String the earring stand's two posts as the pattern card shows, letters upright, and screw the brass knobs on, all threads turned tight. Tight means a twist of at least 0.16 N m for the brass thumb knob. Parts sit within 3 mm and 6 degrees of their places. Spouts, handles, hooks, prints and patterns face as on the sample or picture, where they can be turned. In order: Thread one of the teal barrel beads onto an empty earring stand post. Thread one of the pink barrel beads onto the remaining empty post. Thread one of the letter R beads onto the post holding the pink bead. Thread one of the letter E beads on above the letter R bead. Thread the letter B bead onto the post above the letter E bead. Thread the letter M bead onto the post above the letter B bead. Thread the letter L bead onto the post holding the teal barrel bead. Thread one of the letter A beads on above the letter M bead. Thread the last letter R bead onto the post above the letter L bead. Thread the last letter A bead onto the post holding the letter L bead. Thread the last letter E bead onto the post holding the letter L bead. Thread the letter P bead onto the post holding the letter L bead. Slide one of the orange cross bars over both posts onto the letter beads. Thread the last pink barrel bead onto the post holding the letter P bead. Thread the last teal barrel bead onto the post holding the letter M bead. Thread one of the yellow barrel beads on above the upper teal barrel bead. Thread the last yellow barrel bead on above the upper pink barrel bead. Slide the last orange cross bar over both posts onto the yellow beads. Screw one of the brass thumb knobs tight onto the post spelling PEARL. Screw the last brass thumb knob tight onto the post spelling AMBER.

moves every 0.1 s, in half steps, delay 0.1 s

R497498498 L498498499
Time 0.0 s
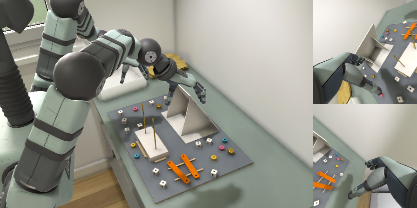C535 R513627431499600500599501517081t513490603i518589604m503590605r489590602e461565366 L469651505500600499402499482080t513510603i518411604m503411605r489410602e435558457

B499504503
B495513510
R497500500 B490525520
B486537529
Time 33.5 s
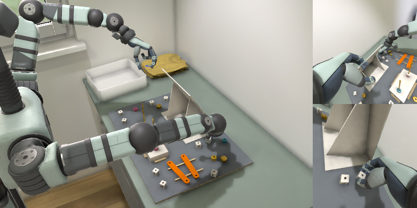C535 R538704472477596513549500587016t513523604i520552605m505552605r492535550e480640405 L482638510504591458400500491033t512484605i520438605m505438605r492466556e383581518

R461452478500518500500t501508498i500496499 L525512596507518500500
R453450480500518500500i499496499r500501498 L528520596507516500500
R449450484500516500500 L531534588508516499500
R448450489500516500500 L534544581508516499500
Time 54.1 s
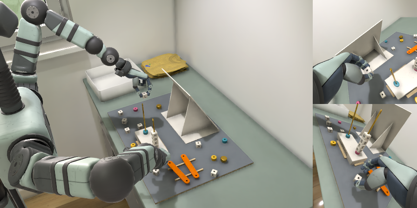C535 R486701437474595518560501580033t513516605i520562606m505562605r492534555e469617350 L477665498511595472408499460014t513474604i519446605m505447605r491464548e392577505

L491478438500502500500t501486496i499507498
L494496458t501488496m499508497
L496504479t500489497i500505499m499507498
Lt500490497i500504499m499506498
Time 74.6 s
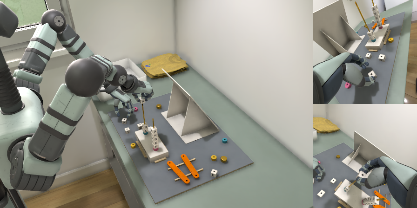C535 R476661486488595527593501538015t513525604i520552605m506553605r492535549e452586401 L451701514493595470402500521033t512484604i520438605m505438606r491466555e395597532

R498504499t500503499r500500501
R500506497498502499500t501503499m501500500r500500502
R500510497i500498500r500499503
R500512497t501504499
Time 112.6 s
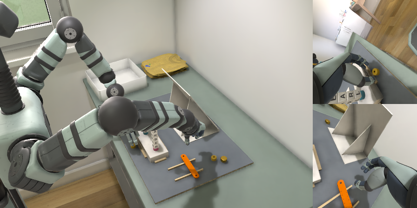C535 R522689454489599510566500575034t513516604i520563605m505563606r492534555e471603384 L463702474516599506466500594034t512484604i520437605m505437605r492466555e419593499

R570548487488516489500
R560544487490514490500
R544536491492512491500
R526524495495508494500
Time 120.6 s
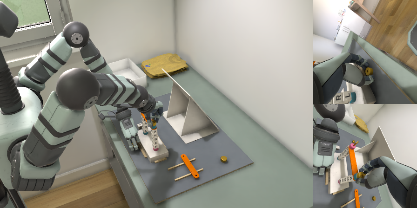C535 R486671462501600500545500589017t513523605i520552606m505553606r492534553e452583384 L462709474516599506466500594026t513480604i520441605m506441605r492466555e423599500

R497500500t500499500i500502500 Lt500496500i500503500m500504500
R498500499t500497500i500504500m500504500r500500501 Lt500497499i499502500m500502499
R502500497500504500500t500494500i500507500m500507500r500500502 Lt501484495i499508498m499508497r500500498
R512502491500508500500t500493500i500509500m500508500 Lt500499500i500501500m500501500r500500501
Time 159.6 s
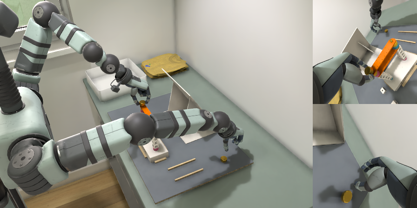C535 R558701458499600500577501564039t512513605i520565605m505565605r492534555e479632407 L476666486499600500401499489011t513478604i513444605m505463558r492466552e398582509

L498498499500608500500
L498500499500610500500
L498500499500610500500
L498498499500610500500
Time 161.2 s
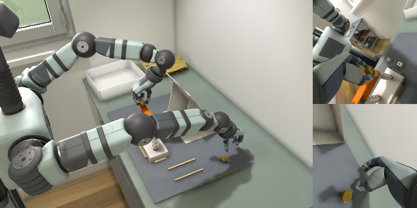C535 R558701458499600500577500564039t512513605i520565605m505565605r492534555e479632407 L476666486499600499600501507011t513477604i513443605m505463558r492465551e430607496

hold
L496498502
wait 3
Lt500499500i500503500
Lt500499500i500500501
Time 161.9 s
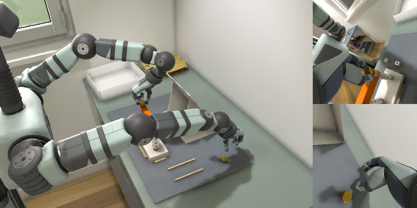C535 R558701458499600500577501564039t512513605i520565605m505565605r492534555e479632407 L476666486499600499600501498011t513478604i513443606m505463558r492465551e430607493

L496496502t500501500i500499500
L497498500500496500500
L497498500500478500500t500501500i500499499
L497498500501452498500t500501500i500498500
L496498502501424498500t500503500i500497500
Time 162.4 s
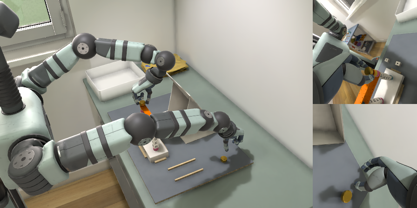C535 R558701458499600500577501564039t512513605i520565605m505565605r492534555e479632407 L476665486499600499600501505013t513479604i513442606m505463558r492465551e430607494

L496498502500402500500i500497500
L496498502500392500500m500500502r500500502
L497498500500392500500t500502500m500500503r500501503
L496498499498392499500m500500503r500501503
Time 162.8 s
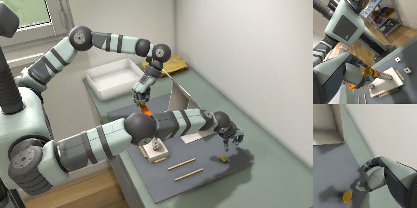C535 R558701458499600500577501564039t512513605i520565605m505565605r492534555e479632407 L476665486499600500574501567017t513481604i513439606m505463558r492465552e424604507

L496498499498392499500m500500503
L497498500500392500500r500500501
L498498499500392500500r500500501
L500498497501392498500e436484545
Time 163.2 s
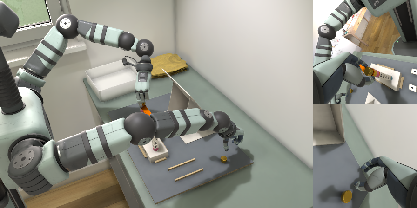C535 R558701458499600500577501564039t512513605i520565605m505565605r492534555e479632407 L476665486499600500502500600019t513483604i513438605m505464562r492466555e410597521

L498498499501392498500
L500498500501392498500
L500500500500390500500
L500498497500392500500
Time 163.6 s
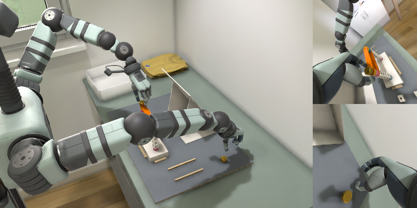C535 R557701458499600500577501564039t512513605i520565605m505565605r492534555e479632407 L476665486499600500428499570019t513483604i513438605m505464562r492466555e396593527

L500498497501392498500
L500498497501390498500
L501498498500390500500
L500498497500390500500e550482387
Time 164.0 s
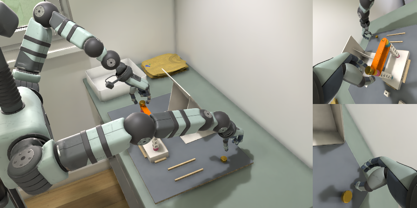C535 R558701458499600500577501564039t512513605i520565605m505565605r492534555e479632407 L476665486499600500400499495019t513483604i513438605m505464562r492466555e397583514

L498500499501390498500
L498500499501390498500
L498500499500394500500
L498500499498414499500
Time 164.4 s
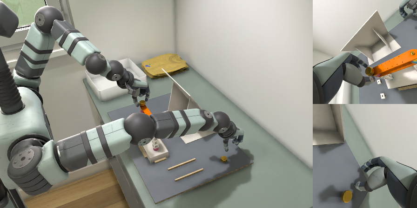C535 R558701458499600500577501564039t512513605i520565605m505565605r492534555e479632407 L476665486499600500436500423019t513483604i513438605m505464562r492466555e408582489

L497500500500438500500
L496498502500466500500
hold
hold
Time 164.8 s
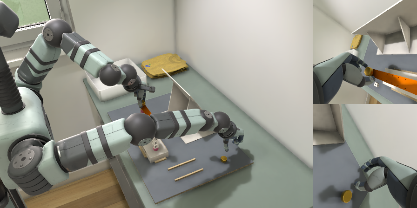C535 R558702458499600500577501564039t512513605i520565605m505565605r492534555e479632407 L476665486499600500480499402019t513483604i513438605m505464562r492466555e415587477

L496500502
Lt500499500i500502500
Lt500495500i500505500
L498500503i500505500
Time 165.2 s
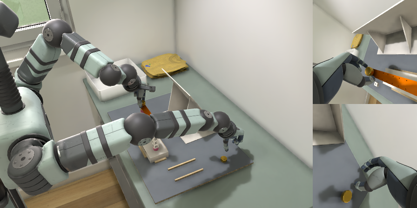C535 R558701458499600500577501564039t512513605i520565605m505565605r492534555e479632407 L476665486499600500480499402018t513482604i513439606m505464562r492466555e415588477

Lt500496500i500506500
L496500502t500496500i500506500
Lt500501500i500506500
L497500500500504500500t500497500i500504499
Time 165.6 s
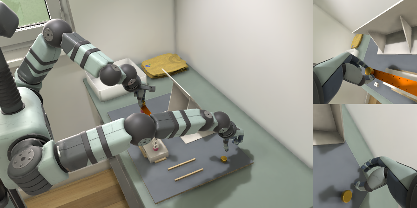C535 R558701458499600500577501564039t512513605i520565605m505565605r492534555e479632407 L476665486499600500480499402012t513479605i513444606m505464562r492466555e415587478

L497500500500524500500t500496499i500504498m500500498r500500498
L497500500500546500500t500495499m500500497
L497500500500566500500i501504499r500500497
L496500502500580500500m500500497
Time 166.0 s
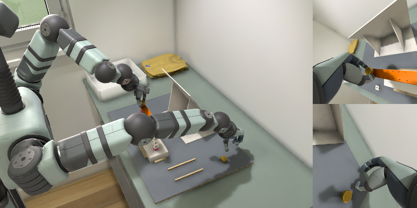C535 R558702458499600500577501564039t512513605i520565605m505565605r492534555e479632407 L476666486499600500457499410011t513478604i512445605m505463560r492466554e413585481

L496500502498586499500t499497499r500499498
L496500502498586499500e462494594
L497500500500586500500
L497500500500584500500
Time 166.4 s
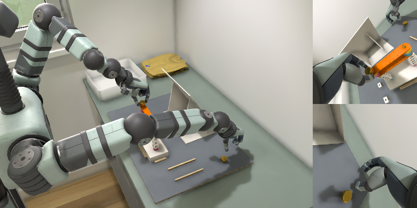C535 R558701458499600500577501564039t512513605i520565605m505565605r492534555e479632407 L476666486499600500412499453011t514478604i513444606m505463558r492466551e403581498

L496500502500572500500
L496500502500558500500
L497498500500534500500
hold
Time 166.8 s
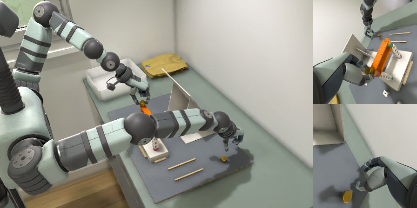C535 R558701458499600500577501564039t512513605i520565605m505565605r492534555e479632407 L476666486500600500400500501011t514477604i513444606m505463558r492465551e396584515

hold
L497500500
L497500500500504500500
L497500500500524500500
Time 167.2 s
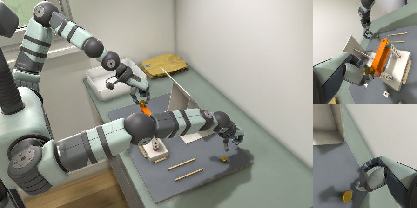C535 R558701458499600500577501564039t512513605i520565605m505565605r492534555e479632407 L476666486500600500400500504011t513477604i513444606m505463558r492465551e396584516

L497500500500550500500
L497500500499580502500e500542557
L497500500499598502500
L498500503500588500500
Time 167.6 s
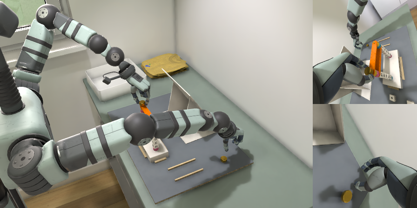C535 R558701458499600500577500564039t512513605i520565605m505565605r492534555e479632407 L476666486499600500412499547011t513477604i513444606m505463558r492465551e395589524

L497500500501566498500
L497500500500536500500
L497500500500512500500t498499500
L497500500500502500500
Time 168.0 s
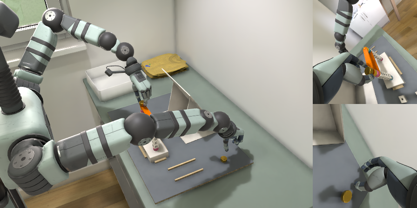C535 R558701458499600500577501564039t512513605i520565605m505565605r492534555e479632407 L476666486500600500438500578011t513477604i513444606m505463558r492465551e398594528

hold
L497500500500504500500
L497500500500524500500
L497500500500550500500
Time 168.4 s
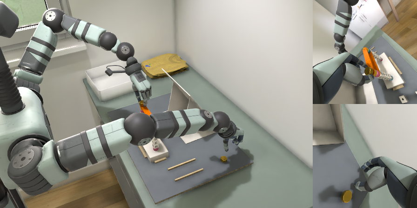C535 R558701458499600500577501564039t512513605i520565605m505565605r492534555e479632407 L476666486500600500441500581011t512478604i513444606m505463558r492465551e398594528

L497500500500580500500t500498500
L497500500500598500500
L497500500500588500500
L497500500500566500500
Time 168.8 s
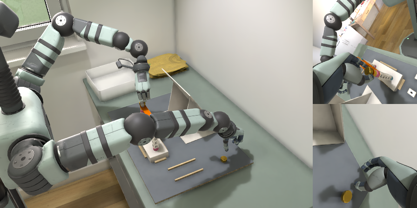C535 R558702458499600500577501564039t512513605i520565605m505565605r492534555e479632407 L476666486500600499497501600011t512477604i513444606m505463558r492465551e407597523

L497500500500538500500
hold
hold
hold
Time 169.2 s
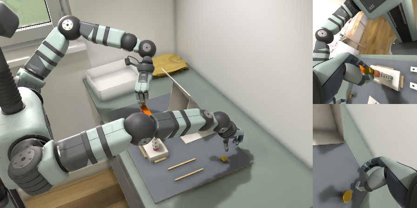C535 R558701458499600500577500564039t512513605i520565605m505565605r492534555e479632407 L476666486500600499521501598011t512477604i513444606m505463558r492465551e414599519

L497500500500524500500
L497500500500554500500
L497500500500580500500
L497500500501596498500
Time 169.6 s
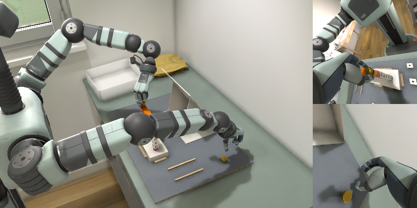C535 R558701458499600500577501564039t512513605i520565605m505565605r492534555e479632407 L476666486499600499546501589011t512477604i513444606m505463558r492465551e417600515

L497500500501588498500
L497500500500566500500
L496500502500536500500
hold
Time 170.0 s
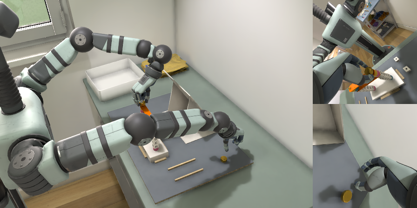C535 R558701458499600500577500564039t512513605i520565605m505565605r492534555e479632407 L476666486500600499587501549011t512478604i513444606m505463558r492465551e427605504

hold
L497500500500514500500e509506484
L497500500500528500500
L497500500500534500500
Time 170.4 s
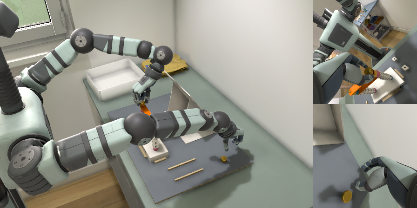C535 R558701458499600500577501564039t512513605i520565605m505565605r492534555e479632407 L476666486499600499591501541011t512478604i513444606m505464558r492465551e427605502

L496500502500534500500
L498500503500534500500
L497500500500534500500
L497500500500534500500
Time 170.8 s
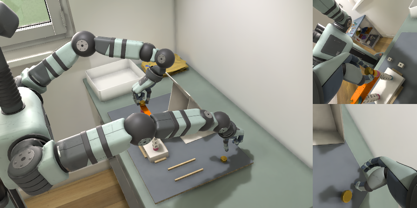C535 R558701458499600500577500564039t512513605i520565605m505565605r492534555e479632407 L476666486499600499599501516011t512478605i513444606m505464558r492465551e429606497

L497500500501532498500
L496500502500520500500
L497500500500506500500
hold
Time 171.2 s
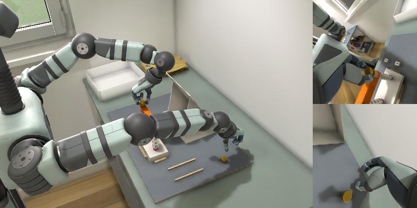C535 R558701458499600500577500564039t512513605i520565605m505565605r492534555e479632407 L476666486499600499600501498011t513478605i513444606m505464558r492465551e430607493

hold
L496498502i501504499
Lt500499500i500501500
Lt500501500i500499500
L497498500500496500500
L497498500500476500500t500501500i500499500
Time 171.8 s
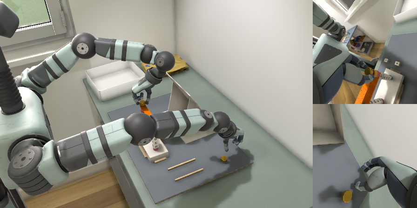C535 R558702458499600500577501564039t512513605i520565605m505565605r492534555e479632407 L476666486499600499600501498013t513479605i513443606m505464558r492465551e430606493

L497498500500452500500t500501500i500499500
L496498502500424500500t500503500i500497500
L497498500500402500500t500504500i500496500
L496498502500394500500i500496500m500500501r500500501
